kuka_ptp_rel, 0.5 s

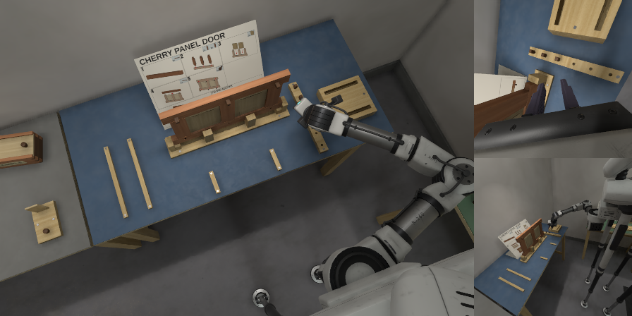R joints 77 97 -98 121 66 -67 -66, 736 -155 147, 45 -14 -88, -81 -49 -33, 30. Torso joints 687. Base. Camera 371 227 1228, 26 -10 -96, -35 -94 0

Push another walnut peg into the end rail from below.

PTP_REL {A1 -9.09, A2 -8.43, A3 1.15, A4 -31.98, A5 26.03, A6 -9.20, A7 -9.87}
